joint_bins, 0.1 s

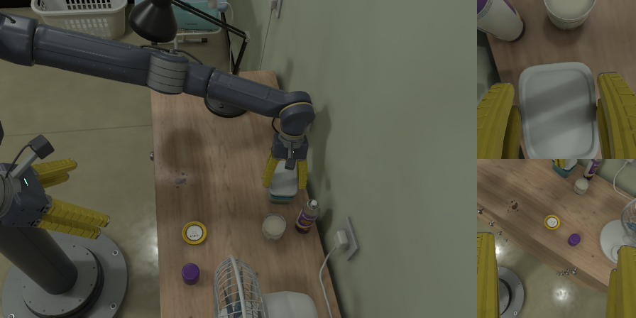R joints 92 44 -55 140 -127 103 15, 453 -100 419, 48 48 -73, 74 -67 5, 110. L joints 73 16 -54 29 -134 99 -103, 820 228 75, 7 -37 -93, -98 -19 0, 81. Camera 750 -390 1093, -6 55 -84, 98 21 7

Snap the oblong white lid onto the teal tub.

128 128 128 128 128 128 128 255 128 126 128 125 128 126 127 163
